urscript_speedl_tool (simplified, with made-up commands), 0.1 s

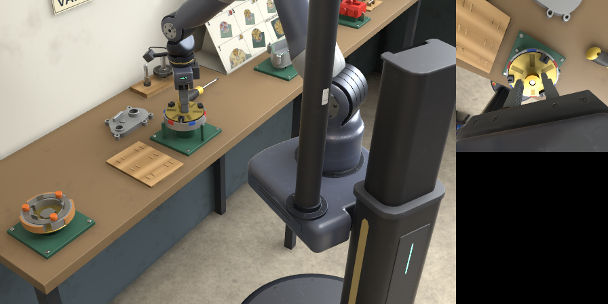R -128 788 1331, 0 100 0, -15 0 99, 39. Base. Camera 894, -1 58 81, 100 1 0

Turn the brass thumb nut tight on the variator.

speedl(in_tool([-0.004, -0.003, 0.008, 0.00, -0.01, -2.11]), a=5)
rq_move(164)
set_base([0.000, 0.000, 0.00])
